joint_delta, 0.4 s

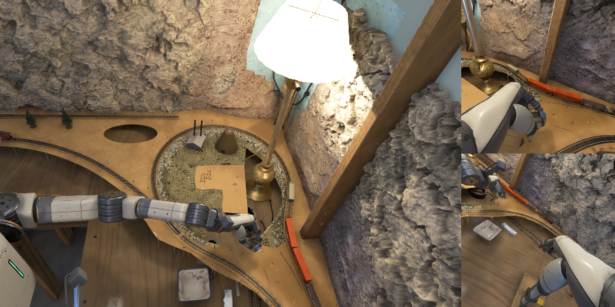R joints 124 50 -74 96 -90 105 -134, 428 -197 207, 0 0 -100, 100 0 0, 96, tips 15 -12 123, 21 106 124, 4 106 125, -13 107 122, -28 104 102. L joints 85 6 -50 37 30 -54 84, 750 74 62, 50 -52 -69, -75 -66 -5, 1, tips 15 -34 124, 17 -55 126, 6 -44 65, -10 -41 57, -21 -40 52. Torso joints 566. Camera 504 -343 949, 18 65 -74, 98 -13 12

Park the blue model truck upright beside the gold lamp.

R499500500501500500500500 L462616506643445405597499t501488497i501512496m500500498r499498498l500499499
